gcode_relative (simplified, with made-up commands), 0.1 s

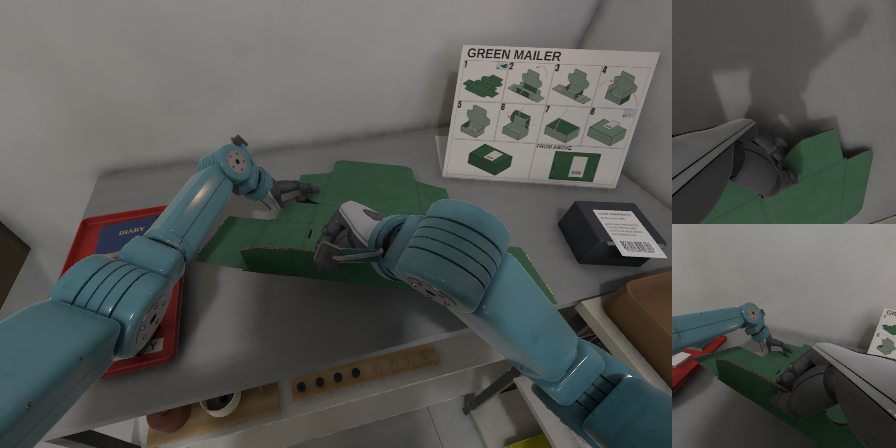R 413 17 988, 4 50 -87, 100 -2 3, 0, tips 16 40 124, 22 52 125, 4 52 125. L 686 52 860, 46 -86 -21, 12 -17 98, 0, tips 15 -39 124, 21 -51 126, 5 -50 124. Base. Head 0 48. Camera 152 0 1349, 67 0 -74, 0 -100 0

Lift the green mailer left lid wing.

T1 G91 G1 X0.2 Y-1.0 Z-5.6 A0.0 B-0.5 C-0.1 S0.0
T2 G91 G1 X0.7 Y-0.3 Z0.7 A-0.3 B-1.5 C-0.2 S0.0
